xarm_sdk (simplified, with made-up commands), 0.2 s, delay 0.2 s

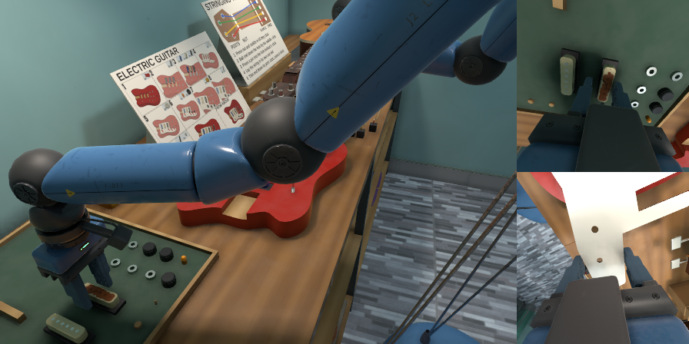R 548 -196 125, 0 0 -100, 98 18 0, 69. L 497 558 46, 0 0 -100, 37 -93 0, 36. Base. Camera 8 630 529, 61 -57 -55, -70 -71 -4
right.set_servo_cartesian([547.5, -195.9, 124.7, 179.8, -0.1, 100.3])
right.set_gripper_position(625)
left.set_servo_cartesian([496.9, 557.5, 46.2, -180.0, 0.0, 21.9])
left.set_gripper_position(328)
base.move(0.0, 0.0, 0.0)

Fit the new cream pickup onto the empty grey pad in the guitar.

right.set_servo_cartesian([547.2, -195.7, 125.2, 179.7, -0.3, 100.3])
right.set_gripper_position(536)
left.set_servo_cartesian([478.1, 605.7, 59.9, -180.0, -0.1, 20.5])
left.set_gripper_position(332)
base.move(0.0, -0.1, 0.0)
